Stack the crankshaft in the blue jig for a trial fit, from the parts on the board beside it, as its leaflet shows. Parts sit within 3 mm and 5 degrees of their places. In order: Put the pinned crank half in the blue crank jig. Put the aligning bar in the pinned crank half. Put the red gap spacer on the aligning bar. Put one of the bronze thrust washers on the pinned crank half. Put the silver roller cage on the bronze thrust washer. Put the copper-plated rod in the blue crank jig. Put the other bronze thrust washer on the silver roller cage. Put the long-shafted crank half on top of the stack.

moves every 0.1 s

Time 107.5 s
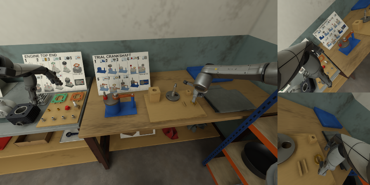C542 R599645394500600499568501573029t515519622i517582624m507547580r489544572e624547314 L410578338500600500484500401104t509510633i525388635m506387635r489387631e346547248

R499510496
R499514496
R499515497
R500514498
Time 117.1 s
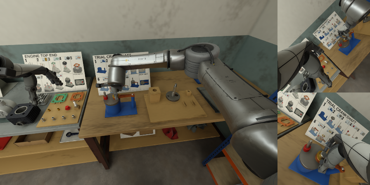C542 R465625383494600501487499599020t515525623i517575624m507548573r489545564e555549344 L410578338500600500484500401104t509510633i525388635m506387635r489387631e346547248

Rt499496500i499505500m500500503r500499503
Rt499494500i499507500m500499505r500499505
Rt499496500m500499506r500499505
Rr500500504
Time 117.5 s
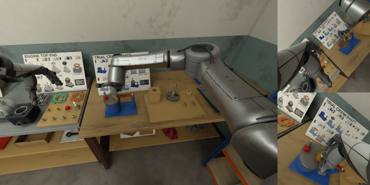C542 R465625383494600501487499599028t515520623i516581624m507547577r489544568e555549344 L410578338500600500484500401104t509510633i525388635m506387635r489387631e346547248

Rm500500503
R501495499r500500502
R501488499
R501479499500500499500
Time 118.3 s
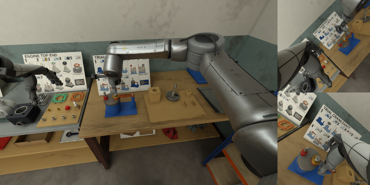C542 R465612383498600501487499599029t515519623i516582624m507547580r489544571e554540344 L410578338500600500484500401104t509510633i525388635m506387635r489387631e346547248

R501493500
hold
hold
hold
Ri500501501m499500501
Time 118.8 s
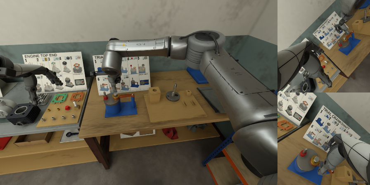C542 R465609383499600500487500599029t515519623i516582624m507547580r489544571e554539344 L410578338500600500484500401104t509510633i525388635m506387635r489387631e346547248

Rt499495506i501508507m499501512
Rt496485511i503519512m498514536
Rt495475510i506525509m499546550
Rt496478505i508520504m501561541
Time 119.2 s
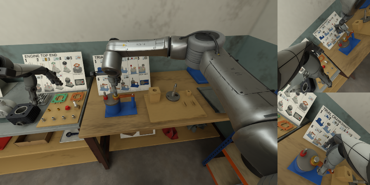C542 R465609383499600500487500599073t510500634i520606636m505573626r489544571e554539344 L410578338500600500484500401104t509510633i525388635m506387635r489387631e346547248

Rt498486500m502546518
Rt499493499i504504500m502526503
Rm500510500
hold
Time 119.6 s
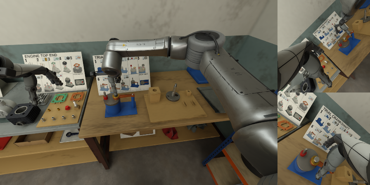C542 R465609383499600500487500599104t509490633i526612635m507611636r489544571e554539344 L410578338500600500484500401104t509510633i525388635m506387635r489387631e346547248

R506499500t501505501i500497501m500493500
R513499502501500500500t501509501i500493501m500489500
R525500505t502511501i500490501m500489500
R537501509501500500500t502511500i500489500m500491500
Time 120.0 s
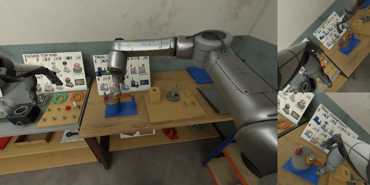C542 R472609385500600501487499599085t510500634i526603636m507601636r489544571e559538343 L410578338500600500484500401104t509510633i525388635m506387635r489387631e346547248

R546502511501500500500t502510500i500490500m500491500
R549503512501500500500t502510500i500490500m500489500
R550503513501500500500t502510500i500490500m500489500
R551502513502500500500t502511500i500490500m500489500
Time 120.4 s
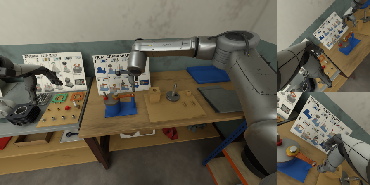C542 R493611390499600503487497599060t512512634i526590636m507588636r489544571e576538341 L410578338500600500484500401104t509510633i525388635m506387635r489387631e346547248

R551502513t501509500i500490500m500495500
R551502512501500500500t500503500i500496500m500496500
R551503512501500501500t500502500i500496500
R550502513501500501500i500498499m500497499
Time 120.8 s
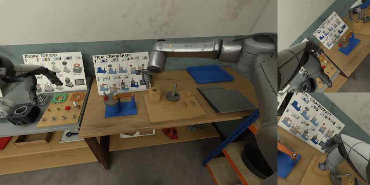C542 R514612396499600505487495599048t513518634i526583636m507582636r489544571e594538335 L410578338500600500484500401104t509510633i525388635m506387635r489387631e346547248

R550502513501500500500t500507499i500495499m500495499r500500497
R550502513502500500500t500501500i500499500m500499500r500499500
R550503512m500501500r500500501
R550502512502500500500
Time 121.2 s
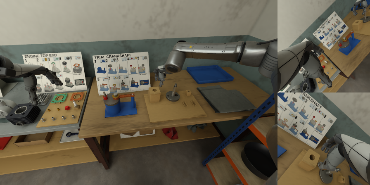C542 R536613402499600507486493599044t514520634i526581636m507581635r489543571e608539327 L410578338500600500484500401104t509510633i525388635m506387635r489387631e346547248

R550502513e523498483
R550502513502500500500
R549503512
R547504511501500501500
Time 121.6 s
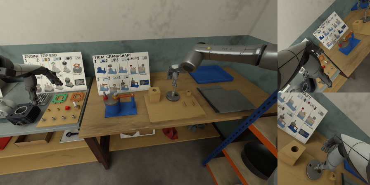C542 R557615408499600509486491599045t514520634i526581636m507582635r489544572e618539319 L410578338500600500484500401104t509510633i525388635m506387635r489387631e346548248

R538506509
R523511505501501500500
R509511502
R501505500501500500500
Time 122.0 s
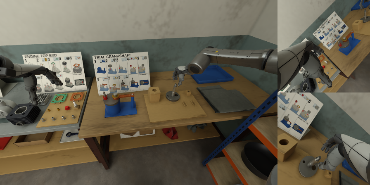C542 R565619410498599510487490599045t514520634i526581636m507582635r489544572e621541316 L410578338500600500484500401104t509510633i525388635m506387635r489387631e345548248

hold
R500498498
hold
hold
hold
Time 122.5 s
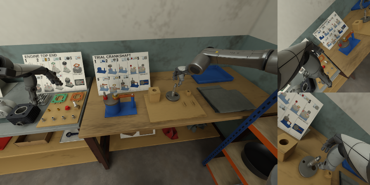C542 R565619410498599511486489598045t514520634i526581636m507582635r489544572e622541316 L410578338500600500484500401104t509510633i525388635m506387635r489387631e346548248

R498499499
hold
hold
hold
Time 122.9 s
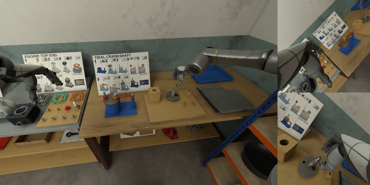C542 R565619410498599511486489598045t514520634i526581636m507582635r489544572e621541316 L410578338500600500484500401104t509510633i525388635m506387635r489387631e346548248

R500507498
R500515498
R500523498
R500527498
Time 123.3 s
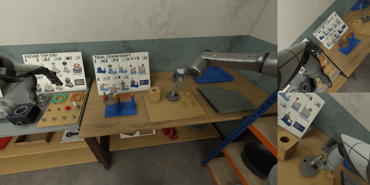C542 R565625410498599511486489598045t514520634i526581636m507582635r489544572e621544317 L410578338500600500484500401104t509510633i525388635m506387635r489387631e346548248

R500529498
R500528499
R500527499
R500524499
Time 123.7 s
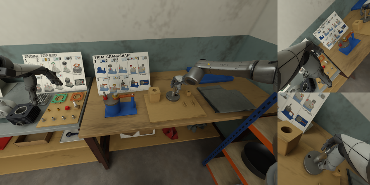C542 R565638410498599511486489598045t514520634i526581636m507582635r489544572e619550319 L410578338500600500484500401104t509510633i525388635m506387635r489387631e346548248

R500519498
R500512498
R500506499
R500501499
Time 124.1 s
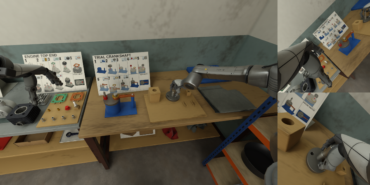C542 R565644409498599511486489598045t514520634i526581636m507582635r489544572e618554320 L410578338500600500484500401104t509510633i525388635m506387635r489387631e346548248

hold
hold
Rt501508500i499493500m500492500
Rt503517501i502492501m501492502
Rt505530494i500484496m499485494
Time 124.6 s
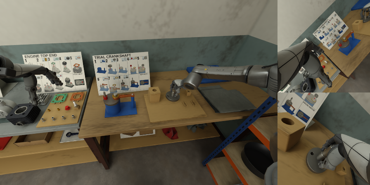C542 R565644409498599511486489598033t515527634i526576636m507576636r489544572e618554320 L410578338500600500484500401104t509510633i525388635m506387635r489387631e346548248

Rt507536485i499484496m499485494
Rt507536482i498485495m499485493
Rt507535481i497485495m500486493
Rt507534481
hold
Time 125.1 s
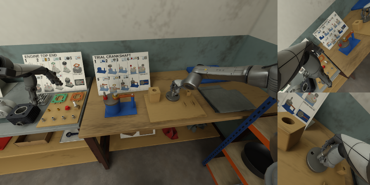C542 R565644409498599510486489598015t517538632i526570634m506570632r489544572e618554320 L410578338500600500484500401104t509510633i525388635m506387635r489387631e346548248

hold
R500493500
R500489499
R499485499
R499482498
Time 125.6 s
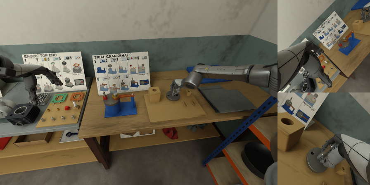C542 R565643409498599510486490599015t517539632i526570635m506570633r489544572e618553319 L410578337500600500484500401104t509510633i525388635m506387635r489387631e345547247

hold
R500487497
hold
hold
